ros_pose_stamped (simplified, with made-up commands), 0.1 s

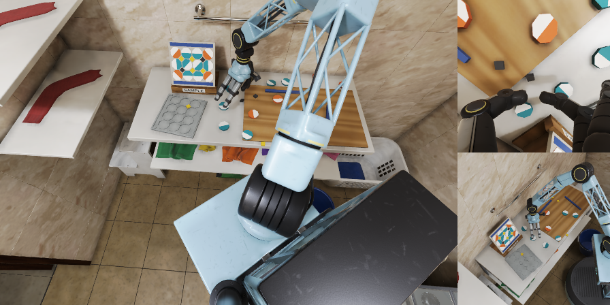R 621 -306 64, -1 5 -100, -16 99 6, 20, tips 0 -23 158, 30 124 157, 0 20 161, -30 124 157. Camera -5 168 854, 40 -26 -88, -55 -84 0
pose: {position: {x: 0.6207, y: -0.3059, z: 0.0638}, orientation: {x: 0.081, y: -0.996, z: -0.028, w: 0.005}}
gripper: {position: 0.0202}
thumb: {thumb_x: 0.0000, thumb_y: -0.0231, thumb_z: 0.1578}
index: {index_x: 0.0303, index_y: 0.1244, index_z: 0.1571}
middle: {middle_x: 0.0000, middle_y: 0.0204, middle_z: 0.1606}
ring: {ring_x: -0.0303, ring_y: 0.1244, ring_z: 0.1572}

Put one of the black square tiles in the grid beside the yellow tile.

pose: {position: {x: 0.6018, y: -0.3557, z: 0.0511}, orientation: {x: 0.098, y: -0.995, z: -0.028, w: 0.005}}
gripper: {position: 0.0201}
thumb: {thumb_x: 0.0000, thumb_y: -0.0232, thumb_z: 0.1578}
index: {index_x: 0.0303, index_y: 0.1245, index_z: 0.1571}
middle: {middle_x: 0.0000, middle_y: 0.0205, middle_z: 0.1605}
ring: {ring_x: -0.0303, ring_y: 0.1245, ring_z: 0.1571}
